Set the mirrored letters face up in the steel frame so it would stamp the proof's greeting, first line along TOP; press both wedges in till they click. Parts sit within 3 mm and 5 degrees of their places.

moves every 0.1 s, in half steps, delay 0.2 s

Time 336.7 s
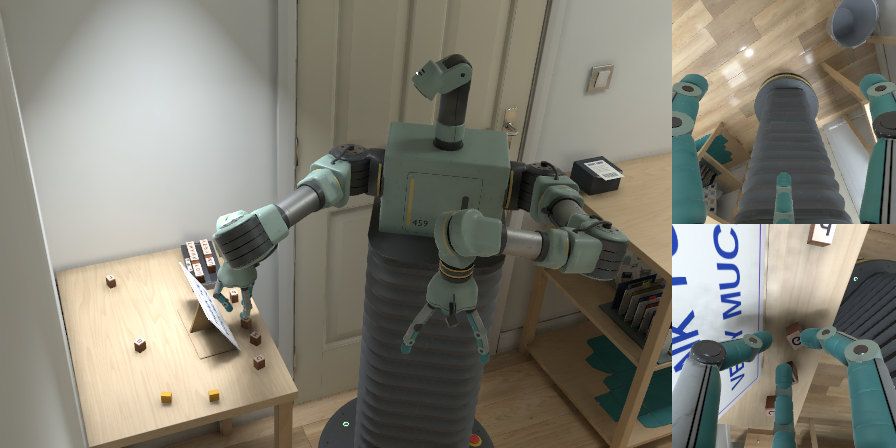C534 R450825629499600501600501503033t500479647i523513647m477513646e461731573 L559752528500600500407500462142t500582647i571459647m429459647e626709544

R566498361500488500500e681470442
R554506385500490500500e658496462
R541514417e617516479
R525514454498496498500
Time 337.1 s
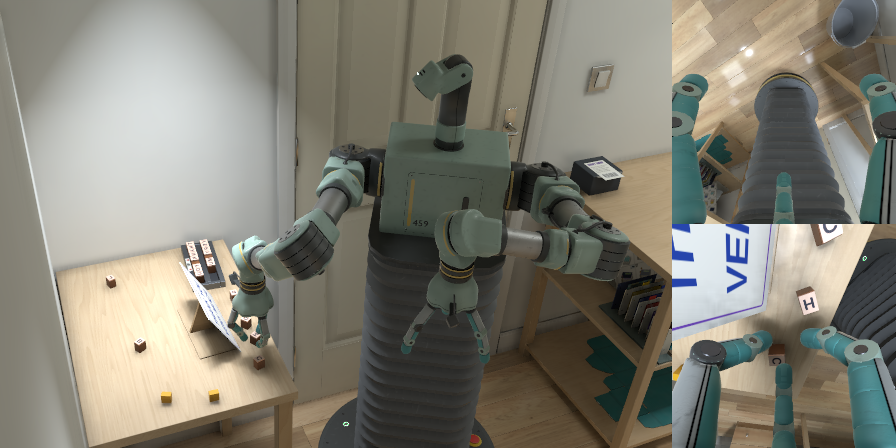C534 R462825603499600501599501511033t500479647i522513647m477513646e491725559 L559752528500600500407500462142t500582647i571459647m429459647e626709544

hold
hold
hold
hold
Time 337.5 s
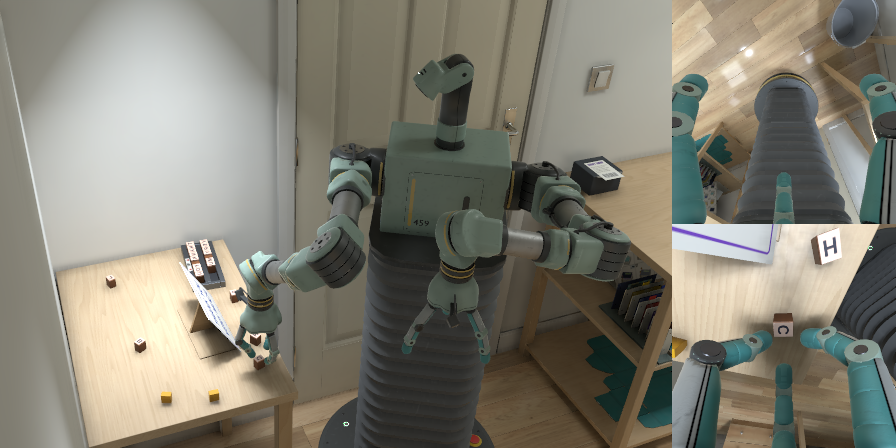C534 R466828595500600501599500513033t500479647i522513647m477513646e506727556 L559752528500600500407500462142t500582647i571459647m429459647e626709543

R502504502t500495500i501500500
R502514502500498502500
R502524502
R502528502
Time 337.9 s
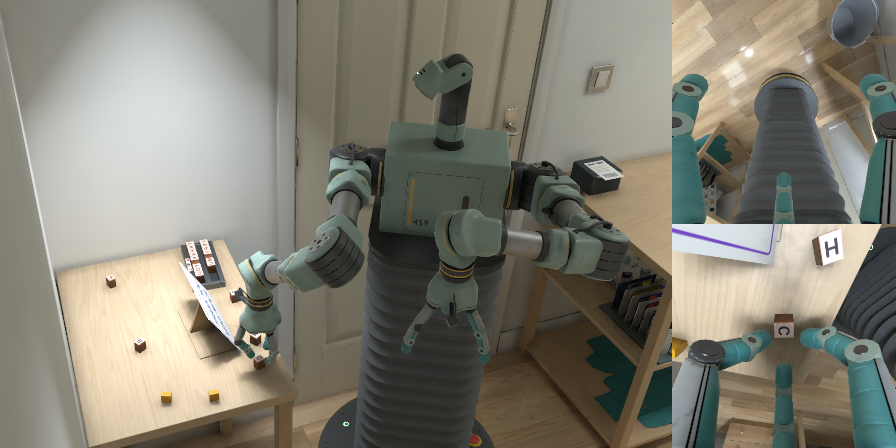C534 R466828595500600500599500513035t500476647i523513647m477513646e506727556 L559752528500600500407500462142t500582647i571459647m429459647e626709543

R502526502498498500500
R502520502
R502510502
hold
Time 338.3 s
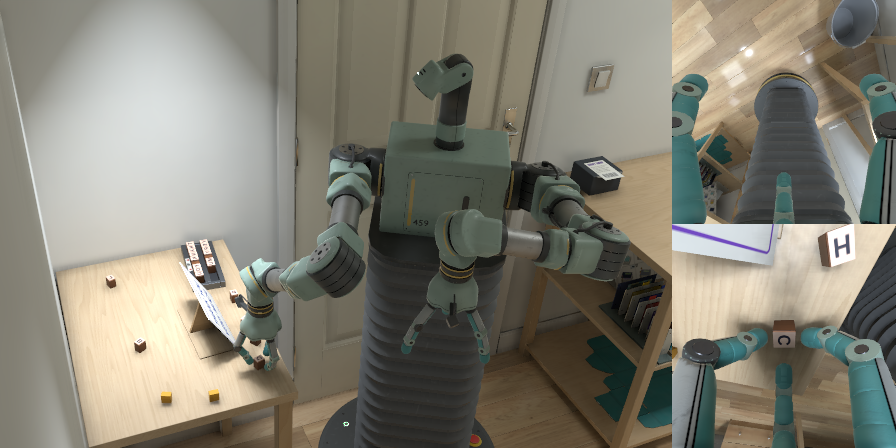C534 R466833595500600500599500515037t500474647i523513647m477513646e507733556 L559752528500600500407500462142t500582647i571459647m429459647e626709543

hold
hold
Rt500507500i493496500
hold
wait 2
